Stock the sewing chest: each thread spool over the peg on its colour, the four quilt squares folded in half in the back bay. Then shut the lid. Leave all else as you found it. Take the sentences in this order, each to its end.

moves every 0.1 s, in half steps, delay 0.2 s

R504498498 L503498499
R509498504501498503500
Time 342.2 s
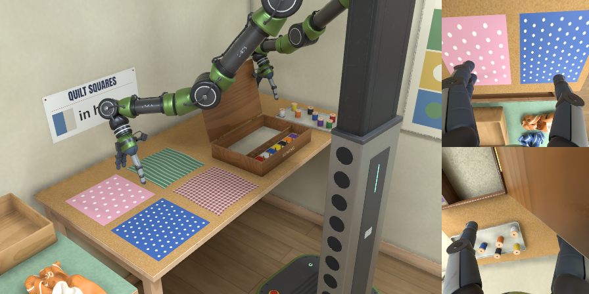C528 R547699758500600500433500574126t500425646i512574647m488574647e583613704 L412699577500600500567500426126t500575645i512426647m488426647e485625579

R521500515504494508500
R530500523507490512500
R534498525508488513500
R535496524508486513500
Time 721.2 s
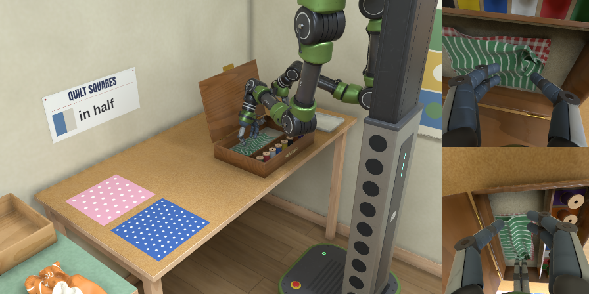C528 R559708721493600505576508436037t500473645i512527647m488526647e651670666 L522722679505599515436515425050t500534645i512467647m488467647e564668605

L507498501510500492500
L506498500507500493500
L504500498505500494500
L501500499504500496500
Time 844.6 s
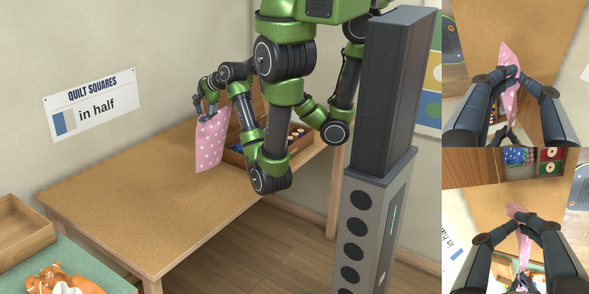C528 R509656635474594522572534440000t500499643i512507646m488510644e595669592 L479656600474594522428466560000t500506646i512495647m488496647e530669516

B519432500
B518434501
B518437501
B517440500
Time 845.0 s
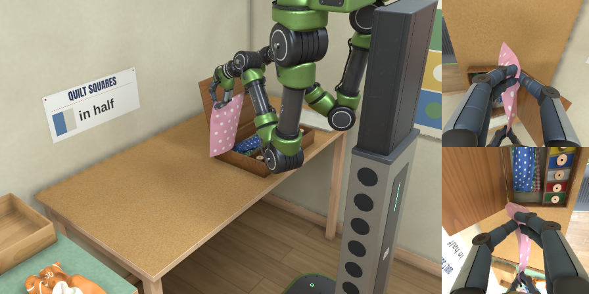C528 R522656664474594522572534440000t500499643i512507646m488510644e608669621 L492656628474594522428466560000t500506646i512495647m488496647e543669545

B516443500
B515447500
B514452500
B512457500
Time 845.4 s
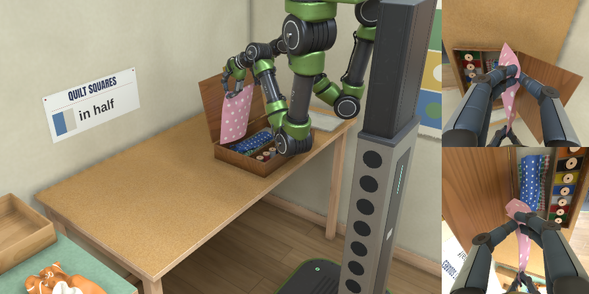C528 R533656688474594522572534440000t500499643i512507646m488510644e619669646 L503656653474594522428466560000t500506646i512495647m488496647e554669570

B510462501
B509467501
B508473500
B506479500
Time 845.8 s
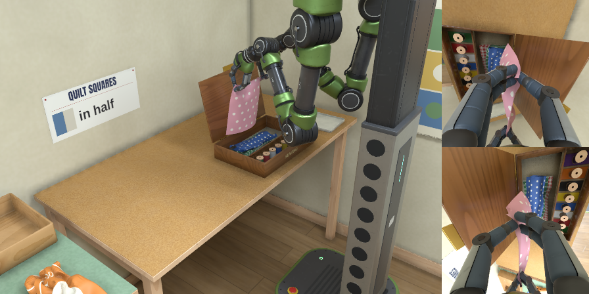C528 R541656707474594522572534440000t500499643i512507646m488510644e628669667 L511656671474594522428466560000t500506646i512495647m488496647e564669591

B504485500
B503491500
hold
hold
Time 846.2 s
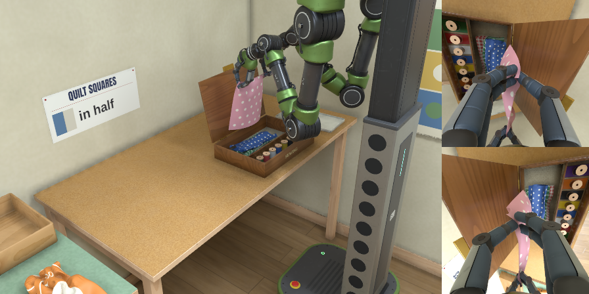C528 R544656714474594522572534440000t500499643i512507646m488510644e631669673 L514656678474594521428466560000t500506646i512495647m488496647e567669597

hold
hold
hold
hold
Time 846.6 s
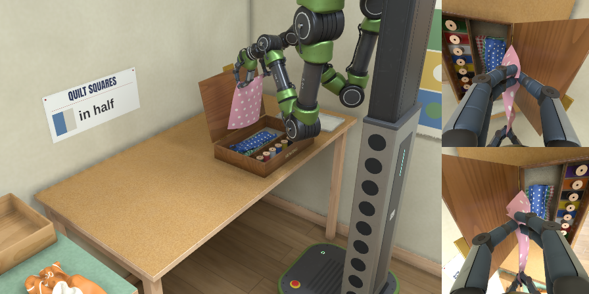C528 R544656713474594522572534440000t500499643i512507646m488510644e631669674 L514656677474594522428466560000t500506646i512495647m488496647e567669598

hold
hold
hold
hold
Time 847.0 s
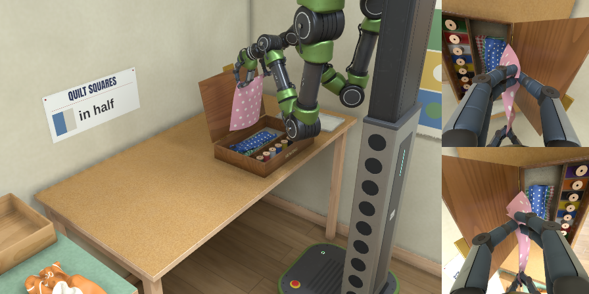C528 R544656714474594522572534440000t500499643i512507646m488510644e631669674 L514656678474594522428466560000t500506646i512495647m488496647e567669598

hold
hold
hold
hold
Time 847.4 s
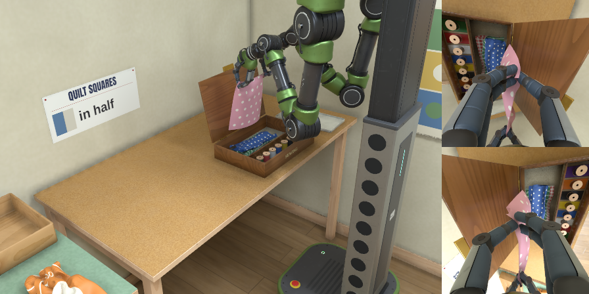C528 R544656713474594522572534440000t500499643i512507646m488510644e631669674 L514656678474594522428466560000t500506646i512495647m488496647e567669598

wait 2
R504506496 L504506496
R505514491 L504514493
R508524488 L507526490
R509534487 L505534488500502500500
R505542491 L502542491
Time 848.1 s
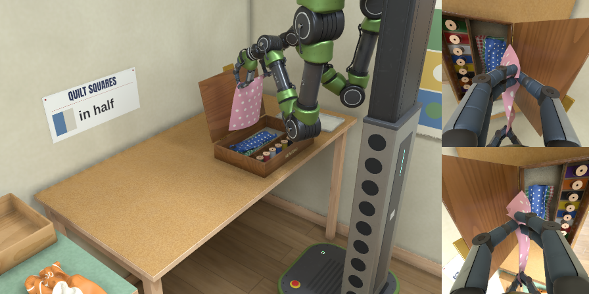C528 R544657713474594522572534440000t500499643i512507646m488510644e632670674 L514657678474594522428466560000t500506646i512495647m488496647e567669597

R501546496 L498546496
R494544503500502500500 L494544503
R490540508 L490540508501500501500
R484530515 L482530516
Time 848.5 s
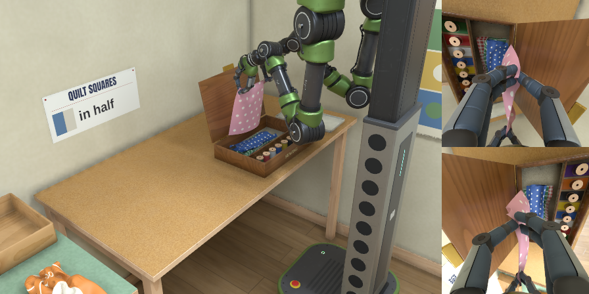C528 R545663712474594522572534440000t500499643i512507646m488510644e638670672 L514663676474594522428466561000t500506646i512495647m488496647e570670592

R477520522 L475520521
R467512530 L466512528
R461508534 L461508534
R456506536 L456506536
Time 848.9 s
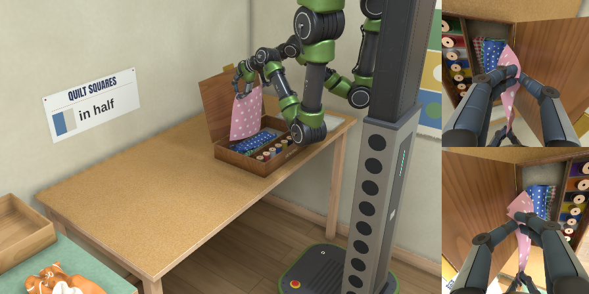C528 R542669714474594522572534439000t500499643i512507646m488510644e639670672 L512669679474594522428466561000t500506646i512495647m488496647e570670591

R461506534 L459506533
R469508526 L469508526
R481512518 L480512517
R493524507 L492524506
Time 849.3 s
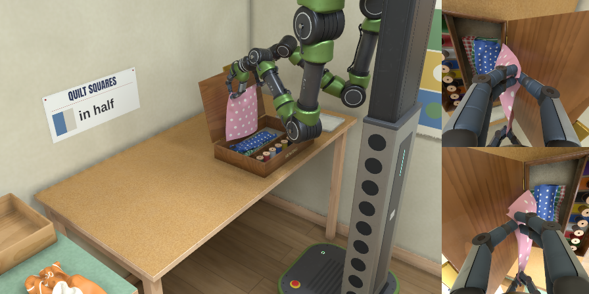C528 R535670719474594522572534439000t500499643i512507646m488510644e632670674 L505670684474594522428466561000t500506646i512495647m488496647e567669596

R503534497 L503534497
R511540491 L511540491499500499500
R515540487499500499500 L516540488
R520536483 L520536483497500497500
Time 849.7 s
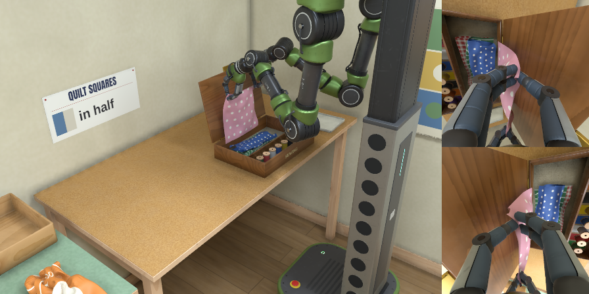C528 R533674722474594522572534439000t500499643i512507646m488510644e632669675 L502674686474594522428466561000t500506646i512495647m488496647e566669597

R525534479498500496500 L525534479
R527532476 L527532476497500497500
R530530476497500497500 L529530475497500497500
R530530476497500497500 L529530475498500496500
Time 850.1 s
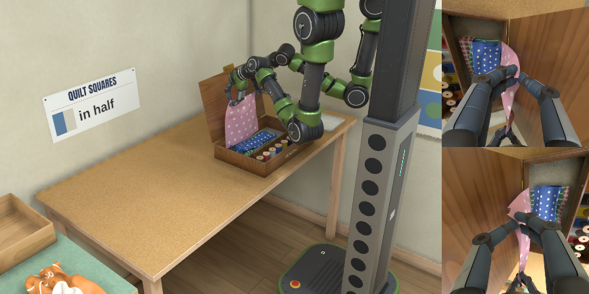C528 R536680719475594521572533439000t500499643i512507646m488510644e637670673 L505680684475595521428467561000t500506646i512495647m488496647e569670593

R530530476496500496500 L530532476498500496500
R527532476 L529532477497500494500
R526532478496500496500 L526532478
R526532478 L526532478496500496500
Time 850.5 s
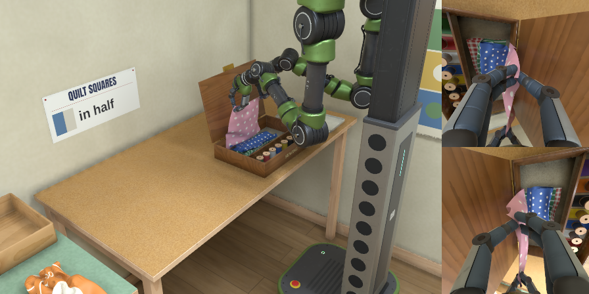C528 R540685716477595520573531438000t500499643i512507646m488510644e643670671 L510685680477595520427469561000t500506646i512495647m488496647e572670587

R527532479498500496500 L526532478
R529532477498500496500 L527532476497500497500
R527532476498500496500 L527532476497500497500
R527532476496500496500 L527532476497500497500
